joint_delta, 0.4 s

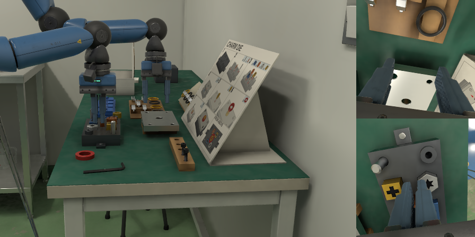R joints -24 1 101 0 -101 -67, 412 -69 62, 0 0 -100, -100 -2 0, 8. L joints -5 24 70 12 -92 -83, 582 124 70, 1 -20 -98, 100 2 0, 59. Torso joints 806. Base. Camera 489 -1189 361, 12 96 -26, 99 -12 2

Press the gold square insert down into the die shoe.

R519548429500523481501 L500500498500501500500 B500500500
